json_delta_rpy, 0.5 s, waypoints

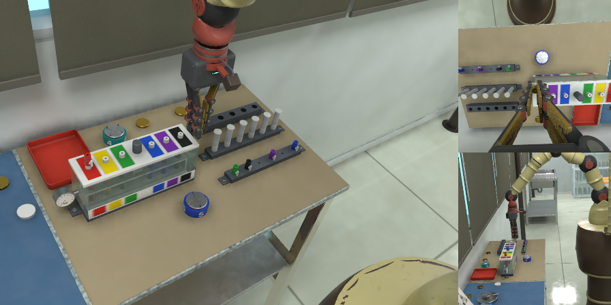R 612 112 180, -1 0 -100, -16 99 0, 9. Camera 0 447 782, 59 -41 -69, -43 -89 16

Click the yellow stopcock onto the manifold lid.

{"arm": {"position": {"x": 6.4, "y": 162.9, "z": 27.1}, "rotation": {"roll": 0.5, "pitch": 0.0, "yaw": 0.0}, "grip": 0.02}}
